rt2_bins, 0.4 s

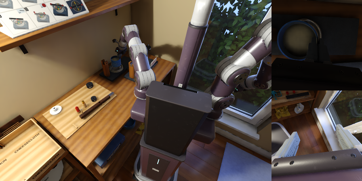R 298 -279 252, 56 38 -73, 80 -46 38, 94. L 501 598 156, 16 40 -90, 93 -37 0, 6. Base. Camera -496 14 848, 65 27 -71, 37 -93 -2

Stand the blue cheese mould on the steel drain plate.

0 128 128 128 128 128 128 0 133 135 100 129 130 128 255 128 128 128
